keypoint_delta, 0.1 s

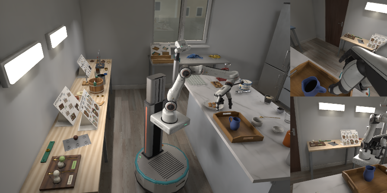R 681 869 1444, 11 91 -39, -95 -1 -30, 71, tips 21 3 177, 21 129 178, 9 62 106, -14 57 94, -30 55 84. Base. Camera 1242, 1 47 88, 100 -1 0

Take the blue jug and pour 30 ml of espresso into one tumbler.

R500500500513500504487500495t500490500i505511500m498513537r500501524l501498513 B500500500
